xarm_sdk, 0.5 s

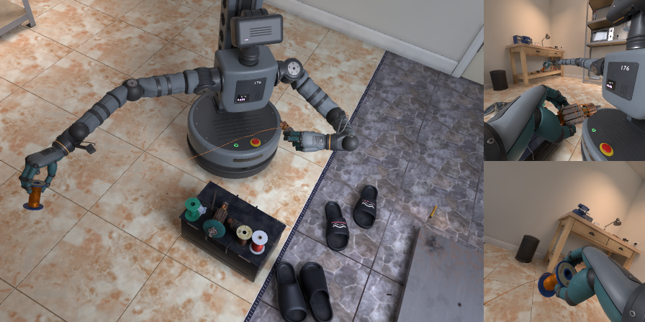R 411 -796 480, 56 -44 -71, 30 -68 66, 27, tips 16 24 123, 24 70 125, 7 63 125, -10 43 55, -22 42 50. L 340 101 442, -65 -40 -64, -12 89 -44, 34, tips 17 -20 125, 24 -71 126, 6 -68 126, -10 -43 56, -22 -42 51. Camera 1254 -508 1595, -57 26 -78, 29 95 11
right.set_servo_cartesian([410.8, -795.8, 479.5, 136.9, -14.4, 37.1])
right.set_gripper_position(241)
right.move_thumb(15.5, 24.3, 123.0)
right.move_index(24.2, 69.6, 124.7)
right.move_middle(6.6, 63.4, 124.7)
right.move_ring(-9.9, 42.7, 55.5)
right.move_little(-21.9, 42.0, 50.4)
left.set_servo_cartesian([340.3, 101.3, 442.5, -145.9, -38.9, 164.6])
left.set_gripper_position(303)
left.move_thumb(17.1, -20.4, 125.0)
left.move_index(23.7, -71.4, 126.0)
left.move_middle(6.3, -67.9, 125.7)
left.move_ring(-10.3, -43.3, 55.6)
left.move_little(-22.1, -41.8, 51.0)

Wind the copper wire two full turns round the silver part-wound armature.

right.set_servo_cartesian([402.9, -800.6, 482.4, 136.7, -14.6, 36.1])
right.set_gripper_position(109)
right.move_thumb(17.4, 50.3, 116.0)
right.move_index(22.1, 55.0, 120.9)
right.move_middle(6.0, 51.8, 119.8)
right.move_ring(-10.1, 43.0, 55.2)
right.move_little(-21.6, 42.0, 50.4)
left.set_servo_cartesian([328.3, 95.7, 461.3, -131.0, -57.1, 151.9])
left.set_gripper_position(170)
left.move_thumb(17.9, -57.3, 112.5)
left.move_index(21.5, -51.2, 120.3)
left.move_middle(5.7, -50.9, 118.6)
left.move_ring(-10.6, -42.6, 56.0)
left.move_little(-21.3, -40.9, 51.9)
